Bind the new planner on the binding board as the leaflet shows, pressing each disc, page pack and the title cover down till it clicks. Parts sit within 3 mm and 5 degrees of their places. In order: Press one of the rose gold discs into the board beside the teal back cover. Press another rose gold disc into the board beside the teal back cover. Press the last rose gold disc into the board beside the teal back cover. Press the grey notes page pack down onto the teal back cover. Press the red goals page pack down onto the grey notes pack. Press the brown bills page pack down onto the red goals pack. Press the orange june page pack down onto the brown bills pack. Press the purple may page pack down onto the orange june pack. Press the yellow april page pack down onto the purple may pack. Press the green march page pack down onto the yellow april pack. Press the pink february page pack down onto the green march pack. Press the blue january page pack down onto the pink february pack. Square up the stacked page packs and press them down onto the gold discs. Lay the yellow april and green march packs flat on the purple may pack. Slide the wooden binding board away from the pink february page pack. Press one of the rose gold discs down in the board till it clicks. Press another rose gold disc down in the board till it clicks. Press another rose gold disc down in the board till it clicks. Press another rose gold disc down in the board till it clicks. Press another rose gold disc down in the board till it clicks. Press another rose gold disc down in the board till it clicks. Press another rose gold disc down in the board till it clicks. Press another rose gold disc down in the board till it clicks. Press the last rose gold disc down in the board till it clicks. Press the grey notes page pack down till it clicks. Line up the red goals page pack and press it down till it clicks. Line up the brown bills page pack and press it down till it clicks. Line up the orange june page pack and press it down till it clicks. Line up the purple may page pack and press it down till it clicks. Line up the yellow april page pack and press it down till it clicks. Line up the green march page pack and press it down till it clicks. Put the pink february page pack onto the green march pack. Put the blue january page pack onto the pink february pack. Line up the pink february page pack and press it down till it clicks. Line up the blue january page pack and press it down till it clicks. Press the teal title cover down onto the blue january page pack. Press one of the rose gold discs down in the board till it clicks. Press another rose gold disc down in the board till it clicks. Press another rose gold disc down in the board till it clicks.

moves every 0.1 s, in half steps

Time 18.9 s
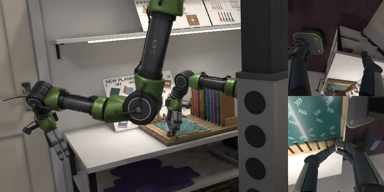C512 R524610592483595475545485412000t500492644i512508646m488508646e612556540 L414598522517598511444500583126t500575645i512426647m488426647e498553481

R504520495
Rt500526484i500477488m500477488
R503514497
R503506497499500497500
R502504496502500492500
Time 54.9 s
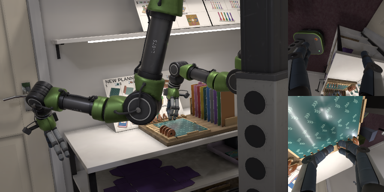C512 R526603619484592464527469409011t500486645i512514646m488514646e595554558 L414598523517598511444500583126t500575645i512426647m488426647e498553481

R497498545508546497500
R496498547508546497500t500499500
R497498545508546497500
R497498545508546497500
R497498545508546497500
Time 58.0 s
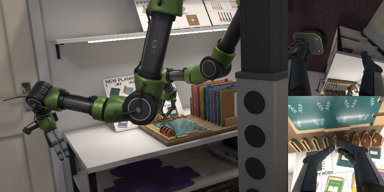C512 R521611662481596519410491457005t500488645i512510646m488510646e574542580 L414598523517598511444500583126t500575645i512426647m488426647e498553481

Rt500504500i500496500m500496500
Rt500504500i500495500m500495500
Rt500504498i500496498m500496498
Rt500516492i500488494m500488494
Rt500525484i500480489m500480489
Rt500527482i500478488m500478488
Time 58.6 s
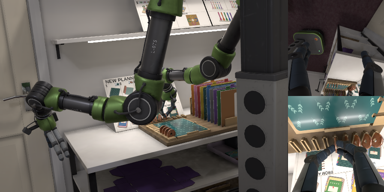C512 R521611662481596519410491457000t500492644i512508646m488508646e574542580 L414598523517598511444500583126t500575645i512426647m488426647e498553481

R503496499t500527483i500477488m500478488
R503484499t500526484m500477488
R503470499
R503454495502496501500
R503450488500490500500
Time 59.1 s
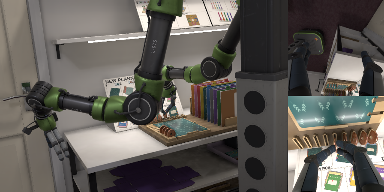C512 R521606661481596520411491456000t500492644i512508646m488508646e574542580 L414598523517598511444500583126t500575645i512426647m488426647e498553481

R505460476500476500500
R507478466500464500500
R508492459500456500500
R509498456500452500500
R507498455500452500500
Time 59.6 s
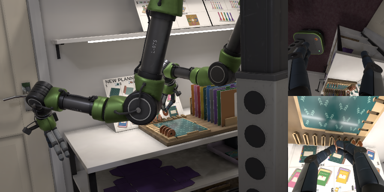C512 R522602654476596513426491433000t500492644i512508646m488508646e581547572 L414598523517598511444500583126t500575645i512426647m488426647e498553481

R507498455499450502500
R507498457499452502500
R507500457499452502500
R507500457500452500500
R507498457500452500500
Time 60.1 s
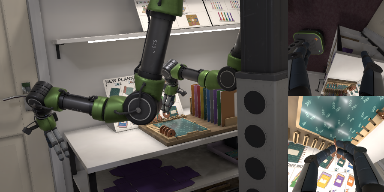C512 R523602644473596504455491411000t500492644i512508646m488508646e588552564 L414598523517598511444500583126t500575645i512426647m488426647e498553481

R507498457500452500500
R507498457500452500500
R507498457500452500500
R507498457499452502500t500525485i500477487m500477487
R507498457499452502500
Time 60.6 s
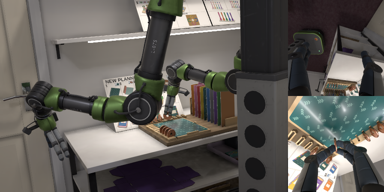C512 R524602635474596494489491401000t500492644i512508646m488508646e594554558 L414598523517598511444500583126t500575645i512426647m488426647e498553481

R507500457499452502500
R507500455500452500500
R507498457500452500500
R505498456500452500500
R504498458499452502500
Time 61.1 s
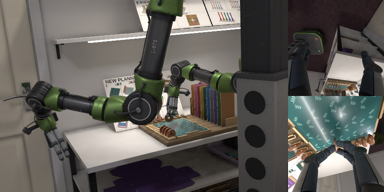C512 R525601626478596485524491403000t500492644i512508646m488508646e599555553 L414598523517598511444500583126t500575645i512426647m488426647e498553481

R501506459499456502500
R499514464499464502500
R493522472500478500500
R490524482
R493518492
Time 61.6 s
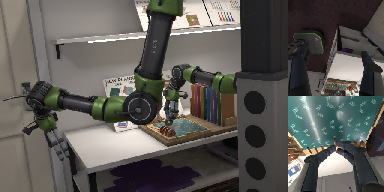C512 R523605619481596481543490410000t500492644i512508646m488508646e601555551 L414598523517598511444500583126t500575645i512426647m488426647e498553481

R497510497
hold
hold
hold
R479500488500496500500
R459502479
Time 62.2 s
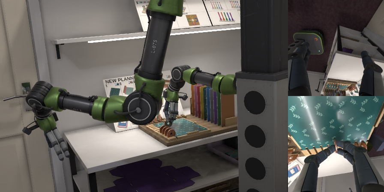C512 R522606619481596481543490410000t500492644i512508646m488508646e600555551 L414598523517598511444500583126t500575645i512426647m488426647e498553481

R450504475
R457506478497498501500
R474510486
R486514491
R496516498
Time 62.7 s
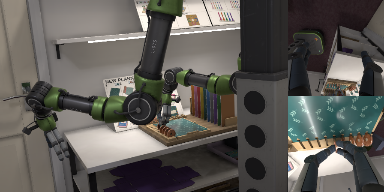C512 R514608615481596479545489411000t500492644i512508646m488508646e597555553 L414598523517598511444500583126t500575645i512426647m488426647e498553481

R500516500502500501500
R503516499t500524486i500476487m500476487
R503516497
R503516497
R504518495
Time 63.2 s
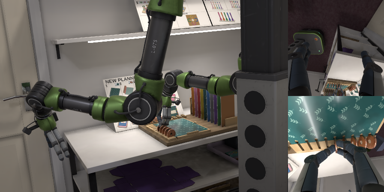C512 R514611615481596480545490411000t500492644i512508646m488508646e597555553 L414598522517598511444500583126t500575645i512426647m488426647e498553481

R504520495
R503518497
R503512497t500526483i500478488m500478488
R503506499
R501502498503500495500
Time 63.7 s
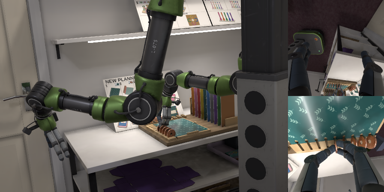C512 R514611615481596480545490411000t500493643i512508646m488508646e597555553 L414598523517598511444500583126t500575645i512426647m488426647e497553481

R501500498505500489500
hold
R501500498
hold
hold
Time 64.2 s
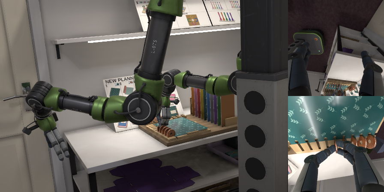C512 R513611615486597481545490411000t500493643i512508646m488508646e596555554 L414598523517598511444500583126t500575645i512426647m488426647e498553481

hold
R504500500495500502500t500513493i500488495m500488495
R504500502489500506500t500501500i500499500m500499500
R504502506478500501500t500499500i500502500m500501500
R501504507470502493500t500498500i500503500m500503500
R501506507466500487500t500498500
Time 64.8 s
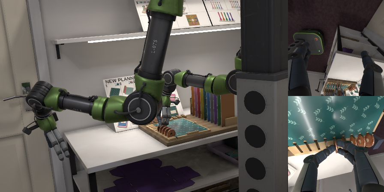C512 R514611615485595471544480413003t500490644i512511646m488511647e593554557 L414598522517598511444500583126t500575645i512426647m488426647e498553481

R506506507469500486500t500498500
R514502509478500490500t500499500i500501500
R525498512487500494500t500500499
R535492514496500498500
R541484517504500502500t500501500m500499499
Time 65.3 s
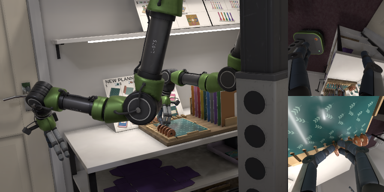C512 R517611617492590457542464417006t500489643i512512646m488512647e589552563 L414598523517598511444500583126t500575645i512426647m488426647e498553481

R539474516
R531466514504502502500t500500501i500501500m500501500
R522460519502512501500t500498501
R515464525503522499500t500496501i500502500m500502500
R507476532505532498500t500496501m500502500
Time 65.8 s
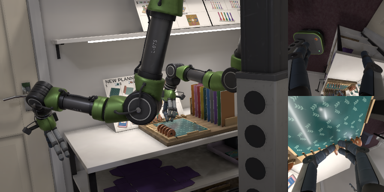C512 R523605621488591460538467414008t500488644i512513646m488513646e592553562 L414598523517598511444500583126t500575645i512426647m488426647e498553481

R501486536508540497500t500497501
R496494538508544497500m500501501
R494496537508546497500
R492498536508546497500
R492498536508546497500
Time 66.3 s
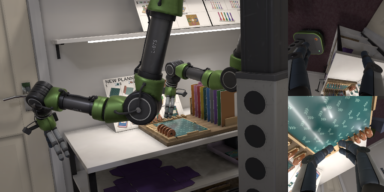C512 R522603629479593470508471405012t500485645i512514646m488514647e591552563 L414598523517598511444500583126t500575645i512426647m488426647e498553481

R492498536508546497500
R494496537508546497500
R494498537508546497500
R494496537508546497500
R492496536508546497500
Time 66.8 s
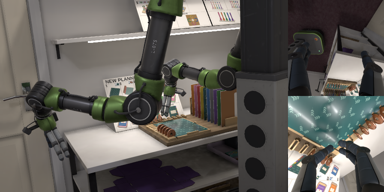C512 R520603638473595483475477406012t500485645i512514646m488514647e588551566 L414598523517598511444500583126t500575645i512426647m488426647e498553481

R492496536508546497500
R492498536508546497500
R492498536508546497500
R492498536508546497500
R491496538508546497500
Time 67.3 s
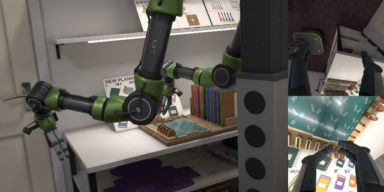C512 R518602646472596498444482419012t500485645i512514646m488514647e583549570 L414598523517598511444500583126t500575645i512426647m488426647e498553481

R492496536508546497500
R491496538508546497500
R492498536508546497500
R492498536508546497500
R493502534508542497500
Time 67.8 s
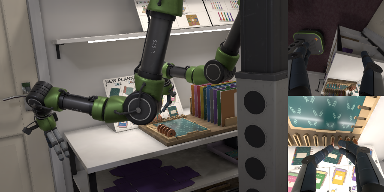C512 R516602654476596513419488442012t500485645i512514646m488514647e576545576 L414598523517598511444500583126t500575645i512426647m488426647e498553481

R493510530507538499500
R495528520504526500500
R498542510503514499500
R501542503
R503532499
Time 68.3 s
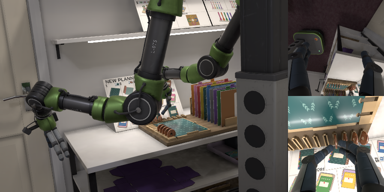C512 R514608659480596520410491457012t500485645i512514646m488514647e571540580 L414598523517598511444500583126t500575645i512426647m488426647e498553481

R503516499
hold
hold
hold
Rt500504500i500496500m500494499
hold
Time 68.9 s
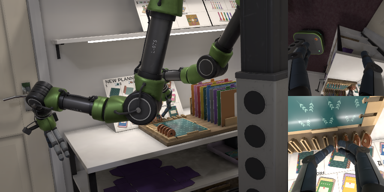C512 R515611659480596520410491457008t500487645i512513646m488512646e570540580 L414598523517598511444500583126t500575645i512426647m488426647e498553481

Rt500504500i500496500m500495500
Rt500504500i500495500m500496500
Rt500504500m500501500
Rt500499500i500498500m500501500
Rt500510495i500492496m500491496
Rt500521488i500483491m500481492
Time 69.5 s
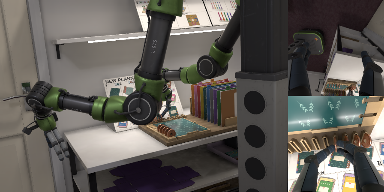C512 R515610659480596520410491457002t500490645i512509647m488509646e571540580 L414598523517598511444500583126t500575645i512426647m488426647e498553481

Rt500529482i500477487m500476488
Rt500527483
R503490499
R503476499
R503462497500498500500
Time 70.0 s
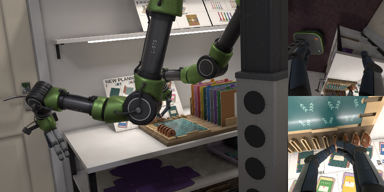C512 R514609659480596520410491457000t500492644i512508646m488508646e571540580 L414598523517598511444500583126t500575645i512426647m488426647e498553481

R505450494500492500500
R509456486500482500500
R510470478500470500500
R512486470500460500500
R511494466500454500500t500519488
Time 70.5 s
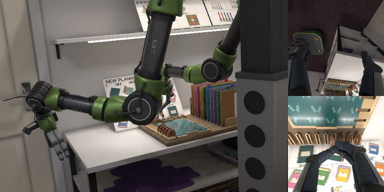C512 R515602656478596517418491444000t500499640i512506645m488505646e575544576 L414598523517598511444500583126t500575645i512426647m488426647e498553481

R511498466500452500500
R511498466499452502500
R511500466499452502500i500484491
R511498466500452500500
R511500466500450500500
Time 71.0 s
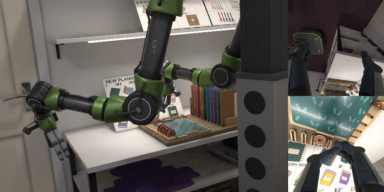C512 R517602648473596508442490419000t500503638i512502643m488501644e583549568 L414598523517598511444500583126t500575645i512426647m488426647e498553481

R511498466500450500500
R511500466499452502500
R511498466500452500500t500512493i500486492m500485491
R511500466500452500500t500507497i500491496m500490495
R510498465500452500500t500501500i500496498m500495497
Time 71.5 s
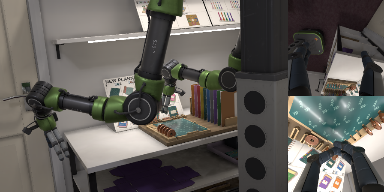C512 R519601641473596497475490404000t500503638i512502644m488502644e590552563 L414598523517598511444500583126t500575645i512426647m488426647e498553481

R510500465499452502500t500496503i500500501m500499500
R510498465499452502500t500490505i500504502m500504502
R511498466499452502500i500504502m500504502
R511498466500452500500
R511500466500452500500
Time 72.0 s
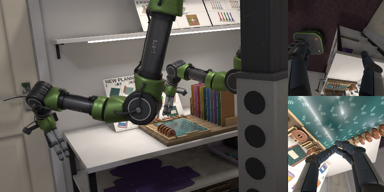C512 R521601633475596488510490401000t500495643i512506646m488506646e594554558 L414598523517598511444500583126t500575645i512426647m488426647e498553481

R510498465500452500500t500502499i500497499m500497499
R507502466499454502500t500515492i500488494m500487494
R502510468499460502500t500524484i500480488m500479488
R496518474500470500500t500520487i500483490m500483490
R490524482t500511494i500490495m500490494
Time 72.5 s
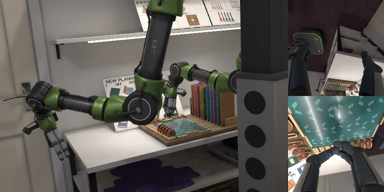C512 R522603626480596480541490409000t500501639i512502643m488501644e597554556 L414598523517598511444500583126t500575645i512426647m488426647e498553481

R492522490t500504498i500496498m500496497
Rt500498501i500501500m500501500
R499504497t500492503i500505502m500505502
Rt500492503i500505502
Rt500493503m500504502
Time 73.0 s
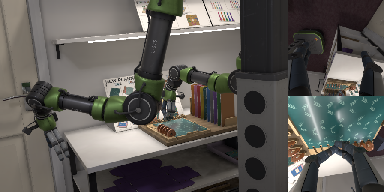C512 R520606625481596480543490410000t500495641i512506645m488505645e597554556 L414598523517598511444500583126t500575645i512426647m488426647e498553481

Rt500493503i500502502m500502502
R505492503t500490502i500509501m500510501
R510482507499504502500t500492502i500508501
R509474515499514502500i500506500m500507500
R503476521500526500500
